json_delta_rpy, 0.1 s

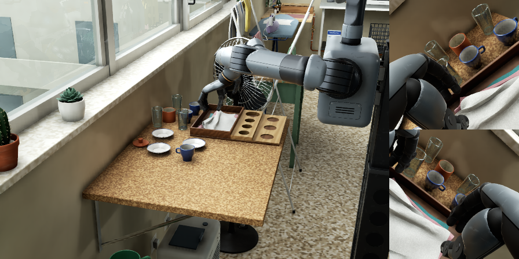R 527 -344 139, -1 3 -100, 100 7 -1, 23, tips 17 27 123, 25 67 125, 6 67 125, -14 67 121. L 565 -191 111, 0 -2 -100, -100 4 0, 34, tips 17 -22 123, 26 -72 125, 6 -72 124, -15 -72 121. Base. Camera 91 1618 794, 27 -88 -39, -96 -29 0

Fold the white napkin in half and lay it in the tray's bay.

{"right": {"grip": 0.25}, "left": {"position": {"x": 3.7, "y": -2.1, "z": -7.6}}}
